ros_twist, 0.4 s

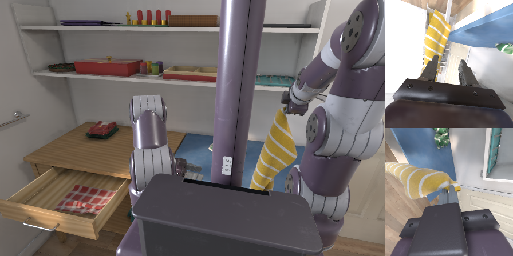R 423 -185 1282, 77 1 -64, 64 -4 77, 5. L 431 137 939, 29 -90 -32, 95 31 0, 50. Base. Camera -353 -7 1537, 88 20 -42, 23 -97 1

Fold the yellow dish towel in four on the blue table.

right_twist: {linear: {x: 0.001, y: 0.000, z: -0.001}, angular: {x: 0.00, y: 0.00, z: 0.00}}
right_gripper: {position: 0.003}
left_twist: {linear: {x: 0.001, y: 0.000, z: 0.000}, angular: {x: 0.00, y: 0.00, z: 0.00}}
left_gripper: {position: 0.050}
cmd_vel: {linear: {x: 0.000, y: 0.000}, angular: {z: 0.000}}
